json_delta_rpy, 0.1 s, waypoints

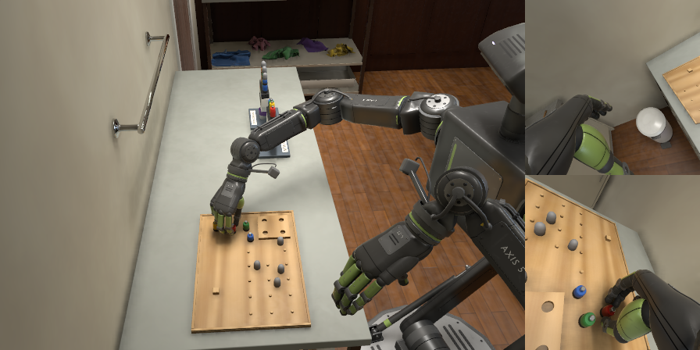R 586 -294 32, 1 0 -100, 71 70 0, 21, tips 15 28 124, 24 64 125, 6 65 125, -10 40 66, -21 40 60. L 456 223 336, 0 0 -100, -100 0 0, 96, tips 15 12 123, 21 -106 124, 4 -106 125, -13 -107 122, -28 -104 102. Base. Camera 758 646 949, -21 -76 -61, -96 28 -1

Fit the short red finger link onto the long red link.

{"right": {"position": {"x": 0.0, "y": 0.0, "z": 0.1}, "rotation": {"roll": -0.6, "pitch": 0.6, "yaw": 0.0}, "grip": 0.16, "thumb": {"thumb_x": 0.0, "thumb_y": 3.0, "thumb_z": 0.0}, "index": {"index_x": 0.0, "index_y": -4.0, "index_z": 0.0}, "middle": {"middle_x": 0.0, "middle_y": -4.0, "middle_z": 0.0}, "ring": {"ring_x": 0.0, "ring_y": -0.1, "ring_z": 0.0}, "little": {"little_x": -0.6, "little_y": 0.1, "little_z": -0.5}}, "left": {"position": {"x": 0.2, "y": 0.4, "z": -0.2}}, "base": {"forward": -0.3, "left": -0.5, "turn_left": 0.0}}
